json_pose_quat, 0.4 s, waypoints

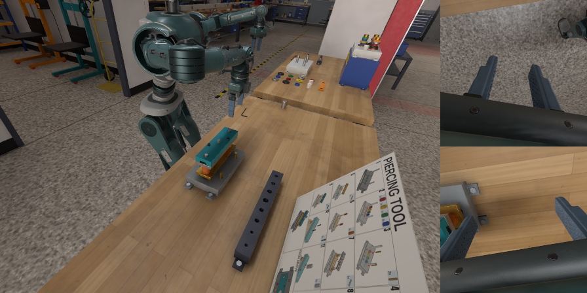R 352 -181 149, 0 1 -100, 17 98 1, 104. L 367 516 233, -1 0 -100, -60 -80 1, 43. Base. Camera 429 -974 549, -13 78 -61, 98 21 6
{"right": {"position": [0.352, -0.181, 0.149], "rotation": [0.002, -0.087, -0.996, -0.005], "gripper": 0.104}, "left": {"position": [0.367, 0.516, 0.233], "rotation": [0.002, 0.949, -0.315, -0.004], "gripper": 0.043}, "base": [0.000, 0.000, 0.000]}

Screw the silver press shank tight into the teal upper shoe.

{"right": {"position": [0.339, -0.334, 0.202]}, "left": {"position": [0.377, 0.574, 0.230], "rotation": [-0.003, 0.992, -0.130, -0.003]}}
